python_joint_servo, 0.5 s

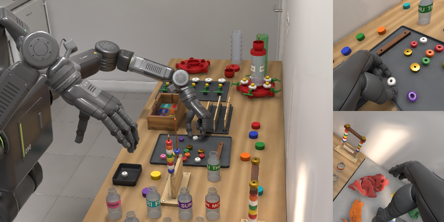R joints 134 58 -77 98 -88 103 -140, 436 -301 432, 0 0 -100, 100 0 0, 96, tips 15 -12 123, 21 106 124, 4 106 125, -13 107 122, -28 104 102. L joints 91 74 -104 77 131 -46 -32, 507 428 23, -12 -32 -94, -94 34 0, 16, tips 15 -25 125, 15 -68 126, 7 -43 75, -10 -40 66, -21 -39 60. Torso joints 233. Base. Camera 745 -1080 914, -20 87 -46, 98 20 -5
right.servo_j([2.331, 1.018, -1.348, 1.714, -1.528, 1.805, -2.440])
right.gripper.move(0.096)
right.move_thumb(0.015, -0.012, 0.123)
right.move_index(0.021, 0.106, 0.124)
right.move_middle(0.004, 0.106, 0.125)
right.move_ring(-0.013, 0.107, 0.122)
right.move_little(-0.028, 0.104, 0.102)
left.servo_j([1.583, 1.286, -1.808, 1.336, 2.288, -0.798, -0.550])
left.gripper.move(0.016)
left.move_thumb(0.015, -0.025, 0.125)
left.move_index(0.015, -0.068, 0.126)
left.move_middle(0.007, -0.043, 0.075)
left.move_ring(-0.010, -0.040, 0.066)
left.move_little(-0.021, -0.039, 0.060)
torso.move(0.233)
base.move(0.000, 0.000, 0.000)

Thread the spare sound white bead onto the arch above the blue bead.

left.servo_j([1.573, 1.283, -1.806, 1.332, 2.292, -0.791, -0.556])
left.gripper.move(0.006)
left.move_thumb(0.015, -0.031, 0.125)
left.move_index(0.015, -0.061, 0.126)
left.move_middle(0.006, -0.043, 0.074)
